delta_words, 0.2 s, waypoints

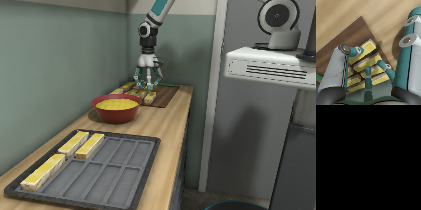R -43 289 1076, 0 100 -1, -98 0 22, 50, tips 0 -33 147, 112 -37 130, 19 27 146, -20 27 147, -109 -35 133. Base. Camera 1205, 1 34 94, 100 -2 0

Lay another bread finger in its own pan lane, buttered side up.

R right 13 down 24 away 35 tipaway 0 open 1t500501500i501500500m501501500r500500500l496499496 B500499500
